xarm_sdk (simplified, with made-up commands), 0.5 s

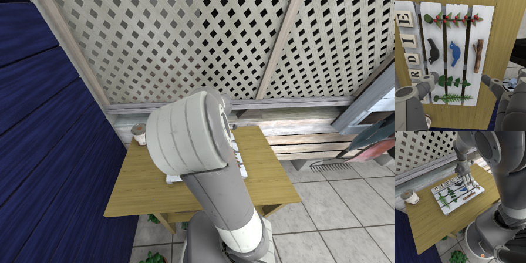R 484 27 217, 1 0 -100, -100 -1 -1, 99, tips 0 -62 176, 30 124 157, 0 60 178, -30 122 160. Base. Camera 21 152 811, 70 -4 -71, -6 -100 0
arm.set_servo_cartesian([484.3, 27.5, 216.9, -179.4, -0.1, -89.5])
arm.set_gripper_position(553)
arm.move_thumb(0.0, -62.1, 176.0)
arm.move_index(30.3, 124.3, 157.2)
arm.move_middle(0.0, 60.2, 178.4)
arm.move_ring(-30.3, 121.9, 159.5)
base.move(0.0, 0.0, 0.0)

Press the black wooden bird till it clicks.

arm.set_servo_cartesian([467.8, 32.1, 236.1, -180.0, -0.2, -89.5])
arm.set_gripper_position(561)
arm.move_thumb(0.0, -62.6, 176.0)
arm.move_middle(0.0, 60.6, 178.4)
arm.move_ring(-30.3, 125.7, 155.7)
